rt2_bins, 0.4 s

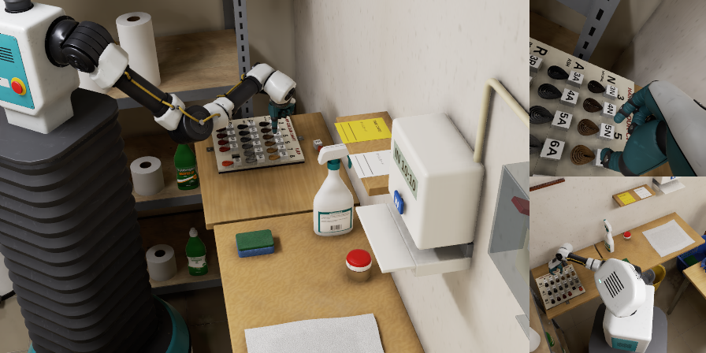R 524 -402 893, -2 9 -100, 92 39 1, 22, tips 15 21 124, 15 73 126, 6 43 74, -9 41 66, -22 39 59. Base. Camera -1178 -1364 2092, 70 42 -58, 48 -88 -5

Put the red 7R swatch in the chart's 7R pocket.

0 139 87 122 148 133 36 195 128 128 128 128 128 128 128 128 128 128 128 128 128 128 128 128 128 128
